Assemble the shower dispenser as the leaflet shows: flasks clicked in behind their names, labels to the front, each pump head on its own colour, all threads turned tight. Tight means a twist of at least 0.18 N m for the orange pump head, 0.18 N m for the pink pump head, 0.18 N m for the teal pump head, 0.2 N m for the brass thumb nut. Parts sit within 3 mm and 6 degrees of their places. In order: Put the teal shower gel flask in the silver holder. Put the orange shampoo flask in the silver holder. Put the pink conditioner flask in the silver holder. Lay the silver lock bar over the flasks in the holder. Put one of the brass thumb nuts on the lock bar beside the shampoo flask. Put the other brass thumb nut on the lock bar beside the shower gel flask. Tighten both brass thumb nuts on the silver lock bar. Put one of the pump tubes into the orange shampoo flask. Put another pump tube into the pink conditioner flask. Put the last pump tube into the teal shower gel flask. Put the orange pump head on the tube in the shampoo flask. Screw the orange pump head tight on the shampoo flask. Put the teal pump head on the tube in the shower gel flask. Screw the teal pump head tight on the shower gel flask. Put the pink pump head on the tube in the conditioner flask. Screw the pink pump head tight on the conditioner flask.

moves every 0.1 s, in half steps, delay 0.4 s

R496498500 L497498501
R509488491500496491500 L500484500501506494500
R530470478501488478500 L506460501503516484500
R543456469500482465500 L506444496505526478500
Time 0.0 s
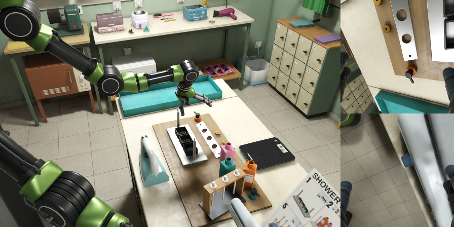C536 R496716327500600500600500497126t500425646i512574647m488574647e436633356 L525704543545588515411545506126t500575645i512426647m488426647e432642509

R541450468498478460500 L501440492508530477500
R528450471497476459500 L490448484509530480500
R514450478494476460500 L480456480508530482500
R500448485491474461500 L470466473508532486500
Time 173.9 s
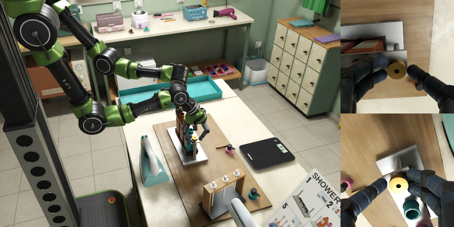C536 R522706490500600500400500501027t500477645i512521646m488521646e420661470 L504706548500600500487500599026t500523645i512478646m488479646e423642554

R496500499500546500500t500502499i500499500m500498499 L498500500500548500500t500499499i500502499m500501499
R496500499500588500500t500506498i500497499m500494498 L498500500500590500500t500494498i500504499m500503499
R498498502500620500500t500509497i500497499m500492498 L498500502500620500500t500491497i500506498m500503498
R498498502498634500500m500493498 L498498502500634500500t500490497i500506498m500504498
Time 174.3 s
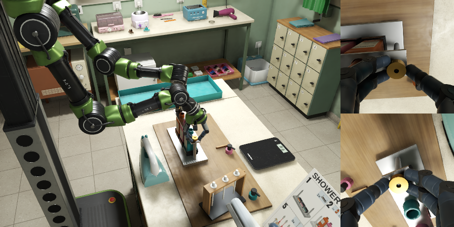C536 R522706490500600500400500502019t500482646i512518646m488518647e420661470 L504706548500600500488500599019t500519646i512482647m488484647e423643554

R498498502498640500500t500508497i500496498m500493498 L498498502500638498500t500490497i500507498m500505498
R498498500498640500500t500509497i500495498m500492498 L498498502500640498500t500490497i500507498m500506498
R498496500498640500500t500510496i500494498m500491497 L498498500499640496500
R498496500498632502500 L498498500499632496500i500508497
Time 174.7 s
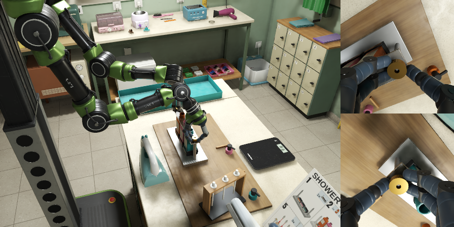C536 R521706490499600501413498549017t500482645i512516646m488518646e423660472 L504706548499600499537501593017t500519645i512483646m488485646e416648556

R498496500496594501500t500509497 L500498502499594496500
R498496500498552502500
hold
hold
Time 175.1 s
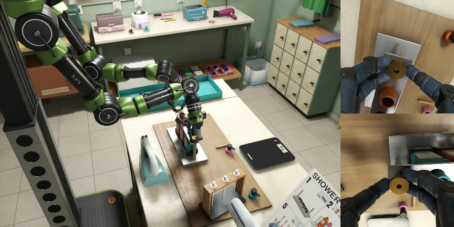C536 R521707490500600502476499597017t500483645i512516646m488518646e433656477 L504706548498600500593502536016t500518645i512483646m488485646e405654561

hold
hold
R500496500500498500500t500504499i500497499m500495499 Lt500496499i500504499m500503499
R500496500500490500500t500499500i500499500m500499500 L500498502500492500500t500501500i500501500m500501500
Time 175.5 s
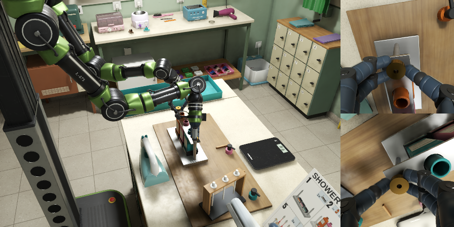C536 R521706490500600500508500600017t500483645i512517646m488518646e440652479 L504706548500600500600500506016t500517645i512483646m488485646e402656563

R500498500500452500500t500499500i500501500m500501500 L498498502500454500500t500501500i500499500m500499500
R500498500500410500500t500497500i500503500m500503500 L498498502500410500500t500503500i500497500m500498500
R500498500500378500500 L498498502500378500500i500497500m500497500
R500498500500364500500m500503500 L498498502500364500500
R498498500500360498500t500499500 L498498502502360498500i500498500
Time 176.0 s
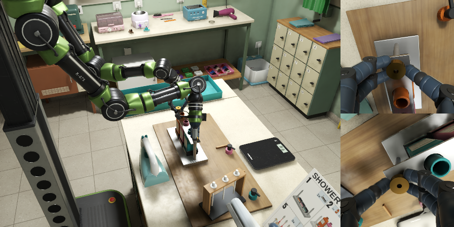C536 R521706490500600500507500600018t500483645i512517646m488519647e440652479 L504706548500600500600500507018t500518645i512483647m488484646e402656563

R498498500500360498500t500499500i500501500m500501500 L498498502502360500500
R498498502501360496500t500499500 L498498502502360500500t500498499
R500498502501368496500t500499500 L498496502502368500500
R502498502501406496500t500499500 L497496503504406501500
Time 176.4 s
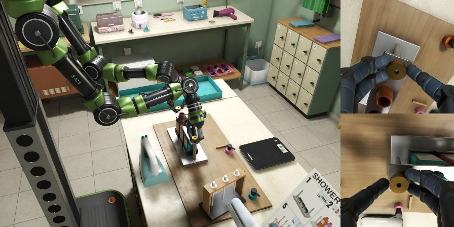C536 R521706490499600501449499586023t500480645i512520647m488521647e431656477 L504706548499600499579501562024t500522645i512480646m488481646e407654560

Rt500499500 L497496503503448503500
hold
Lt500501501m500498500
L496498501
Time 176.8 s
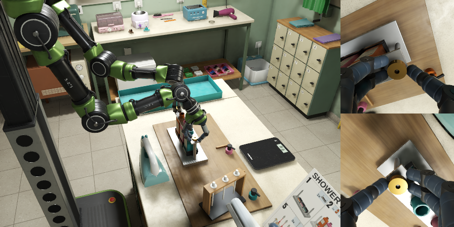C536 R521706490498600500403498522025t500479645i512521647m488522647e422660472 L504706548501600499509501600024t500521645i512479646m488481646e419646555

Lt500501501i500499500
Lt500501500
Rt500499500i500501500
L498498500
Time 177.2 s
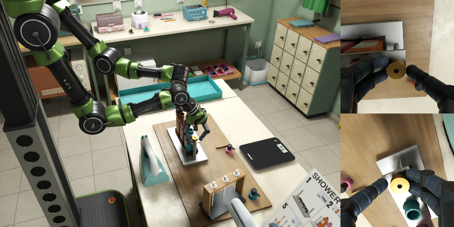C536 R522706490500600500400500501026t500478645i512521647m488522647e420661470 L504706548500600500487500599024t500521645i512479646m488480646e423642554

hold
L496498499
hold
hold
hold
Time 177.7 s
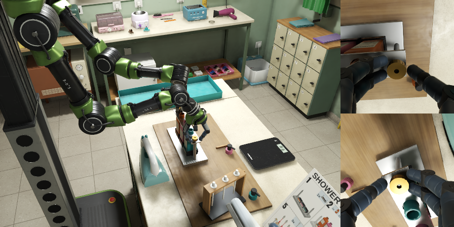C536 R522706490500600500400500501027t500477645i512522647m488522647e420661470 L504706548500600500487500599027t500523645i512478646m488479646e423642554

Rt500503500i500496500m500496500 L498498502498502498500t500496500i500503500m500504500
R496498501t500504500i500495500m500495500 Li500504500m500505500
R496496501500502498500t500504500i500495500m500495500 L497498503t500496500i500504500
R496496501500510498500t500504500i500495500m500498500 L497498503500510500500t500501500i500504500m500505500
R496498501500546500500t500504500i500495500m500500499 L498498502500548500500i500504500m500505500
R496498501500588500500t500500501i500499500m500498500 L498498500500590500500t500499500i500499500m500501500
R498498502500620500500t500504499i500498499m500495499 L498500502500620500500t500494499i500502499m500502499
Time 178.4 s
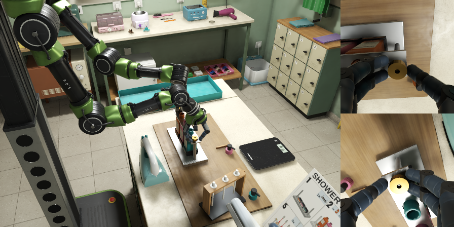C536 R522706490500600500400500501023t500479645i512519647m488519647e420661470 L504706548500600500488500599022t500521645i512480646m488481646e423643554

R498498502498634500500t500508497i500495498m500492498 L497498503500634498500t500490497i500505498m500504498
R498498502498638500500t500512495i500493497m500490497 L497498503500638498500t500488496i500509497m500507497
R498498500498640500500 L498498502501638496500t500490496
R498496500498640500500i500493498m500490497 L498498502501638496500t500490496m500507497
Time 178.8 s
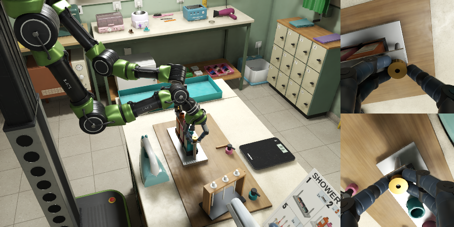C536 R521706490500600501403499523019t500481646i512515647m488519647e421660471 L504706548500600499510501599020t500521646i512483647m488485647e419646555

R498496500498632500500 L498498502499632496500
R498496500498594502500 L500496502499594496500t500490497
R500496500498552502500 L500496502499550496500
hold
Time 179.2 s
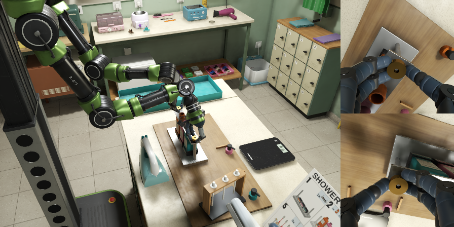C536 R521706490500600501448499585016t500482645i512514646m488517647e430657476 L504706548499600499578501563016t500518645i512483646m488486646e407653559

R500496498
hold
hold
R498498502 L498498502500500500500
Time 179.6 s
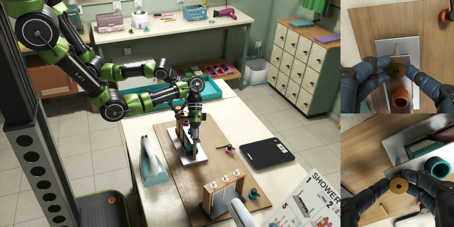C536 R521706490500600500505500600016t500483645i512515647m488517647e439652479 L504706548500600500600500508016t500518645i512483646m488485646e402656563

hold
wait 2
L498498502500500500500
hold
hold
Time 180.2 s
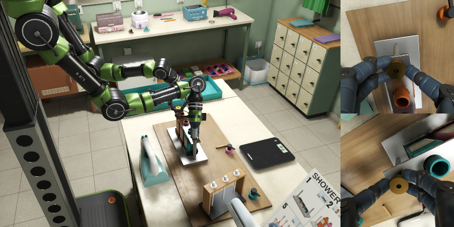C536 R521706490500600500508500600016t500483645i512515647m488517647e440652480 L504706548501600500600499505016t500518645i512483646m488485646e401656564

hold
Rt500507498i500494498m500493498 L498498502498498500500t500494497i500506498m500505498
R500496498500490500500t500502499i500498499m500498499 L499498504498490500500t500498500i500502500m500502500
R500496498500452500500t500499500i500501500m500501500 L497498503498452502500t500501500i500499500m500499500
R502498500500410500500t500498500i500502500m500502500 L497498503500408502500t500502500i500498500m500498500
R500498500500378498500t500497500i500503500m500503500 L497498503500376502500t500503500i500496500m500497500
R498498500500366498500t500497500m500503500 L498498502500364500500
R498498500498362498500i500502500m500503500 L500496502502362498500i500498500
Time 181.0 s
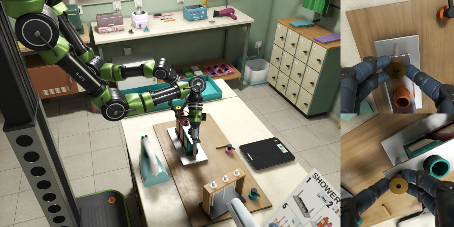C536 R521706490500600500507500600017t500482645i512515647m488518647e440652480 L504706548501600500600499506017t500518645i512483646m488485646e401656564

R498498500498362498500t500499500i500503500 L498496502502360500500
R498498502501360496500 L498496502502360500500
R500498502501368496500 L498496502502366500500m500499500
R502496502501406496500t500499500 L497496503504406501500m500498500
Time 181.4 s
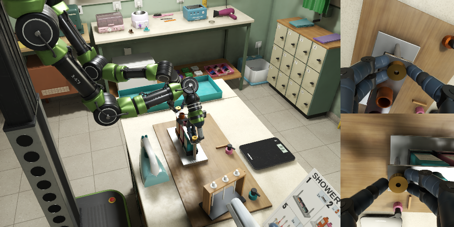C536 R521706490499600501449499586023t500479645i512519647m488521647e431657477 L504706548499600498579502562024t500522646i512480646m488482646e406654560

R502496502501450496500 L497496503502450502500i500499500m500498500
Lm500498500
R496498501 Lt500501500
Rm500500499 L496498501500498500500
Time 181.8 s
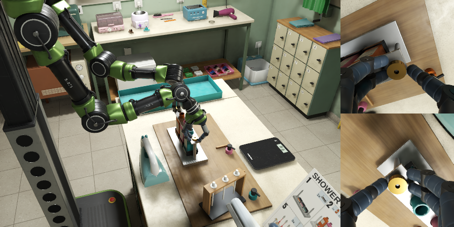C536 R521706490499600500403499522027t500478645i512521647m488522647e422660472 L504706548501600499510501600025t500522646i512479646m488481646e418646555

hold
hold
hold
Rt500504500i500494499m500496500 L498500500500502500500t500495500i500504500m500505500
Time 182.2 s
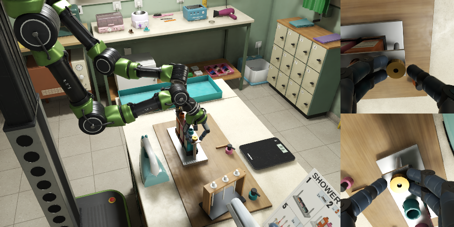C536 R522706490500600500400500501028t500477645i512522647m488522647e420661470 L504706549500600500488501599026t500522646i512479646m488479647e422643555

R498498502500502500500
Rt500504500 Lt500495500i500504500m500505500
R496498501500510500500t500504500i500495500m500496500 L496498501500510500500t500499500i500505500m500505500
R496500501500546500500t500499500i500501500m500501500 L496498501500548500500m500501500
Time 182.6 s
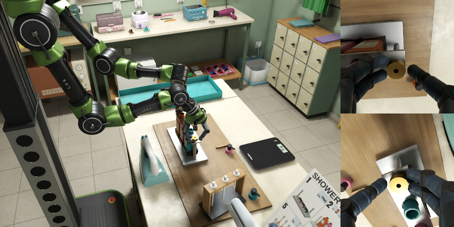C536 R522706490500600500400500501027t500477645i512522647m488522646e420661470 L504706548500600500487500599027t500523646i512479646m488479647e422643555

R496500501500590500500t500504499i500498499m500498499 L498500502500590500500t500496498i500501499m500502499
R496500501500620500500t500508497i500495498m500495498 L498500502500620500500t500491497i500503498m500504498
R498498502498634500500t500511496i500493498m500492498 L498498502500634500500t500488495i500506497m500507497
R498498500498638500500 L498498502500638498500t500488496i500507498
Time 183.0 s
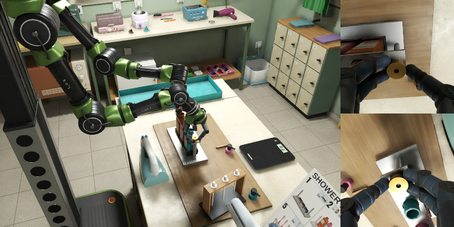C536 R521706490500600500400500505019t500481646i512516647m488519647e420661470 L504706548500600500491500600019t500520646i512483647m488483647e422643554

R498496500498640500500i500494498 L501498496499640496500m500509497
R500498500500490500500 L500500498500490500500
R500500500
Rm500497499 L505498489
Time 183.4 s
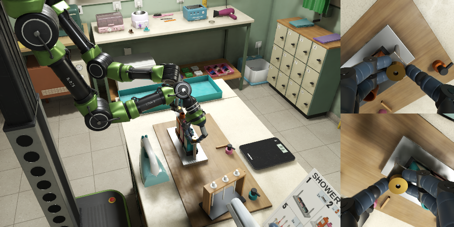C536 R521706490500600501425499566017t500482645i512515646m488517646e425659474 L503706549498600500555501583019t500520645i512485645m488482647e413650557

Rt500512496 L504498491
hold
Rm500494498 L498500502500500500500
Rt500509497i500493498
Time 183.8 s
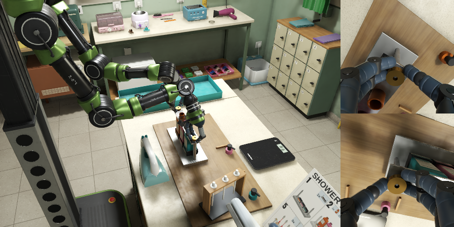C536 R521706490499600501434499575017t500481645i512514646m488515646e429658475 L502706550497600500566502575014t500517645i512490644m488480647e408653559

hold
hold
L498498500500500500500
hold
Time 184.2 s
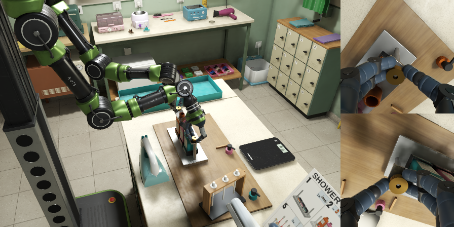C536 R521706490500600501429499570017t500482645i512515646m488517646e427658475 L502706550497600500561502579013t500515644i512490644m488480647e410652558

hold
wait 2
Rt500505498i500496499m500497499 Lt500496499m500507499
Rt500501500i500499500m500499500 Lt500499500m500501500
Rt500499500i500501500m500501500 Lt500501500i500499500m500499500
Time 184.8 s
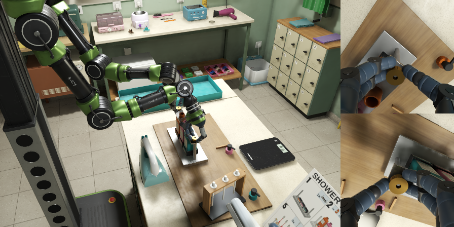C536 R521706490500600501429499570017t500482645i512515646m488517646e427658475 L502706550497600500561502579013t500515644i512490644m488480647e410652559

Rt500498500i500503500m500503500 Lt500502500i500497500m500497500
Rt500497500i500504500m500504500 Lt500504499i500495500m500496499
Rt500493500i500508500m500507500 Lt500508500i500490501m500493500
Ri500508500 Lt500509501i500489502m500493500
Ri500508500 Li500490502m500498500
Ri500507500
Ri500502500 Li500496501
hold
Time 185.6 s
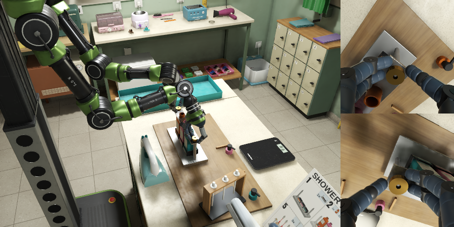C536 R521707490500600501429499570028t500476645i512521646m488522646e427658475 L502706550497600500561502579026t500522645i512483645m488474647e410652559

hold
R500496502t500504500i500496500m500497500 L503500497499498496500t500499500i500501500m500501500
L510498492499496494500t500495499i500503499m500504499
R501496504498500500500i500496500 L512498491499498494500t500492498i500506499m500506499
Rt500501500i500500501m500500501 L510498492499498494500t500489497i500509498m500509498
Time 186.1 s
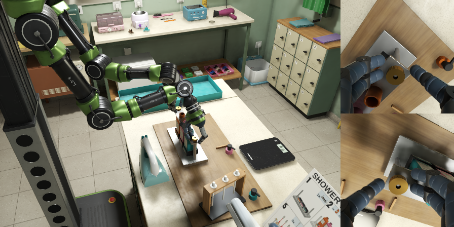C536 R521707490500600501429499570036t500473645i512527646m488525646e427658475 L502706550497600500561502579035t500527646i512475647m488473647e410652558

R500496502t500504499i500497500m500497500 Lt500490497i500508498m500508498
Rt500501500i500499500m500499500 L500500498t500504502i500499501m500500501
Rt500505499i500496499m500496499 Li500497501
Rt500498501i500499500m500501500 Lt500507502i500497501
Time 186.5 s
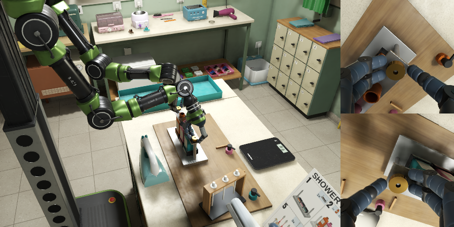C536 R521706490500600501429499570029t500477645i512523646m488523646e427658475 L504706548500600500560500580026t500521644i512478646m488477646e410651558

Lt500503501i500498501
Rm500501501 L498498502t500501500i500499500m500499500
Lt500499500
Rt500504500i500497500m500496500 Lt500495500i500504500m500504500
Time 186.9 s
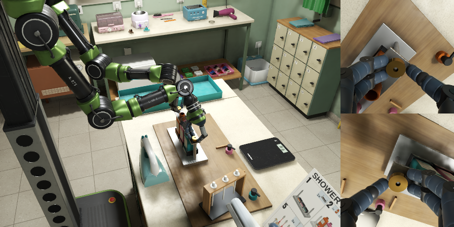C536 R522706491500600500429500570024t500480645i512521646m488521646e427658475 L505706548501600500560500580025t500522645i512479646m488480646e410651558

R498498502t500505500i500496500m500494500 Lt500494500i500505500m500505500
R498498502500502498500t500505500i500496500 L498498502500502500500t500494500m500505500
Rt500505500i500496500m500495500 Lt500499500i500500499m500505500
R498498500500508500500t500501500i500501500m500494500 L498500502500508500500t500500499i500500499m500505500
R498498500500536500500t500504498i500498499m500497498 L498500502500530500500m500505500
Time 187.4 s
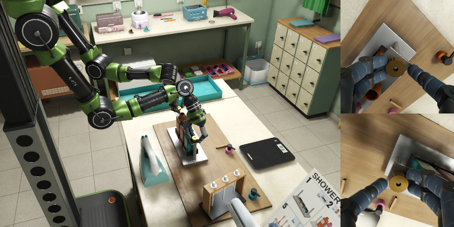C536 R522706490500600500429500570026t500478646i512521646m488521647e427658475 L505706548501600500560500580026t500522646i512478646m488479647e410651558

R498500502500568500500t500508496i500494498m500494497 L498500502500558500500t500496499i500502500m500501499
R496500501498590500500 L498498502500580498500t500492498i500505499m500503498
R496498501498596500500 L498498502500592498500t500489497i500508498m500506497
R496496501498594500500m500494498 L498498502500598498500t500490496i500509497m500508497
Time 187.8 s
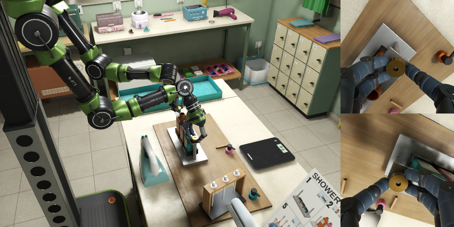C536 R522706490500600500430500571019t500482646i512518647m488517647e427658475 L505706548501600500561500579020t500519646i512479646m488485647e410651558

R496496501500588500500t500508497i500494498 L498498502500594498500i500510497
R496496501500562502500t500509497m500493498 L499498504501568496500
R496496501500534502500i500494498
Lt500492497
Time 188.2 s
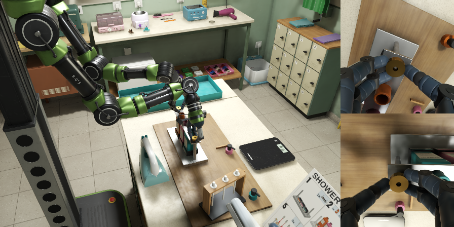C536 R522706490500600500467500595017t500483645i512518646m488516646e434655478 L505706547500600499587500550016t500516645i512480646m488487646e405654560

hold
Rt500510497i500493498
Rm500492497
L497498503500500500500
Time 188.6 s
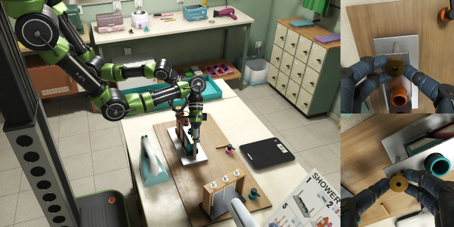C536 R521706490500600500507500600017t500483645i512517646m488516646e440652480 L505706547501600500600499509014t500515644i512480646m488487646e402656563

hold
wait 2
L498498502
hold
hold
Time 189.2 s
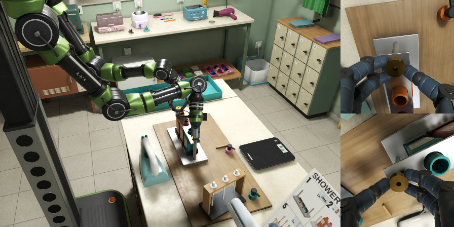C536 R521706490500600500508500600016t500483645i512518646m488516646e441652480 L505706547501600499600500508014t500515644i512480646m488487646e402656563

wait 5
R498498502t500508497i500494498m500494498 L499498504t500493498i500509498m500505499
R498498502500494500500t500503499i500498499m500498499 L501498504500494498500t500498499i500503499m500502499
R498498502500466500500t500499500i500501500m500501500 L501498506500462500500t500501500i500499500m500499500
R498498502500436500500t500498500i500502500m500502500 L499498506500426500500t500502500i500498500m500498500
R498498502500412500500t500497500i500503500m500503500 L499498504500398500500t500503500i500497500m500498500
R500498502500402498500t500497500i500503500m500503500 L497498503500388500500t500503500i500497500m500498499
R500498500498394498500i500501500 L498498502500390498500
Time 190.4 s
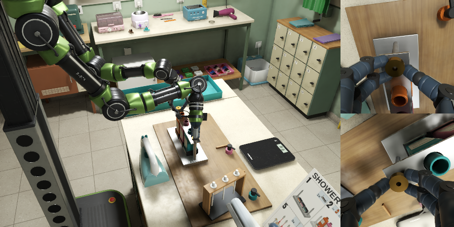C536 R521706490500600500506500600018t500483645i512518646m488516646e441652480 L505706547501600500599499510016t500516645i512479647m488486646e402656563

R500498500498390498500m500502500 L498498502500398498500t500502500m500497500
R498498500500386498500t500499500 L498498500500406498500i500501500m500497500
R498498502500382498500t500499500m500501500 L498498500500412500500m500497500
R498498502500380498500i500501500m500501500 L498498502500418500500t500501500m500498500
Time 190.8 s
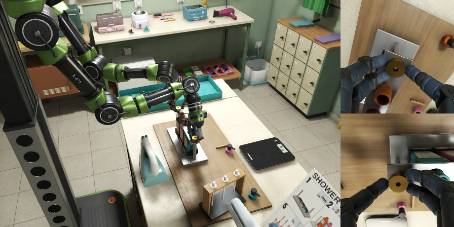C536 R522706491499600501458499591024t500479645i512521646m488520646e434655478 L505706548500600499579501562022t500519645i512476646m488483646e406654560

R498496502500386498500 L498498502500422502500
R500496500501420496500 L496498501500426502500i500501500
R500496500501458496500 L498498502500432502500
L498498502500452500500
